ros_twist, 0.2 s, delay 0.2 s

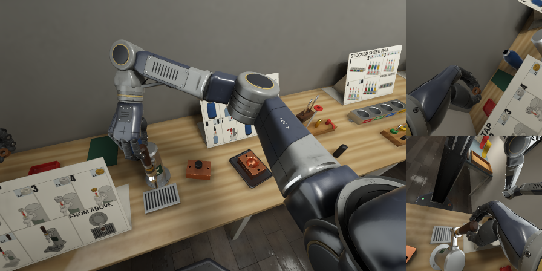R 449 54 321, 0 0 -100, -91 42 0, 25, tips 15 26 124, 23 66 125, 6 66 125, -10 40 64, -21 39 58. L 493 364 378, 32 12 -94, -89 39 -25, 14, tips 15 -31 124, 24 -60 125, 7 -60 125, -10 -43 56, -22 -42 51. Base. Head -17 49. Camera 109 -21 727, 63 -20 -75, -30 -95 0

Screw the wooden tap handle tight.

right_twist: {linear: {x: 0.000, y: 0.000, z: -0.002}, angular: {x: -0.01, y: 0.01, z: -2.02}}
right_gripper: {position: 0.010}
right_thumb: {thumb_x: 0.001, thumb_y: 0.017, thumb_z: -0.010}
right_index: {index_x: 0.000, index_y: -0.010, index_z: -0.005}
right_middle: {middle_x: 0.000, middle_y: -0.005, middle_z: -0.005}
right_ring: {ring_x: 0.000, ring_y: -0.001, ring_z: -0.008}
right_little: {little_x: 0.000, little_y: 0.000, little_z: 0.000}
left_twist: {linear: {x: 0.000, y: 0.000, z: 0.000}, angular: {x: 0.00, y: 0.00, z: 0.00}}
left_gripper: {position: 0.000}
left_thumb: {thumb_x: 0.000, thumb_y: 0.000, thumb_z: 0.000}
left_index: {index_x: 0.000, index_y: 0.000, index_z: 0.000}
left_middle: {middle_x: 0.000, middle_y: 0.000, middle_z: 0.000}
left_ring: {ring_x: 0.000, ring_y: 0.000, ring_z: 0.000}
left_little: {little_x: 0.000, little_y: 0.000, little_z: 0.000}
cmd_vel: {linear: {x: 0.000, y: 0.000}, angular: {z: 0.00}}
head: {pan: 0.00, tilt: 0.00}
